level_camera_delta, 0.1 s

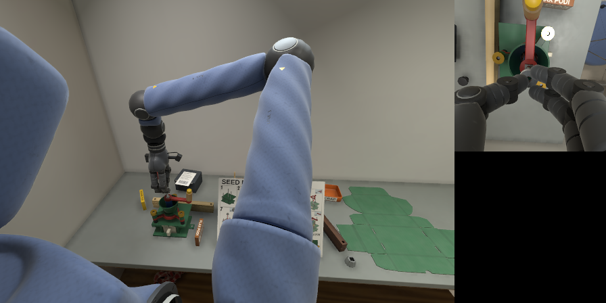R -256 561 665, -1 100 1, -5 1 -100, 0, tips 0 -14 176, 15 9 178, -15 9 178. Base. Camera 798, 0 51 86, 100 1 0

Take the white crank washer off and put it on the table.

R481502487500500500499t500526486i500480490m500477488 B500500500
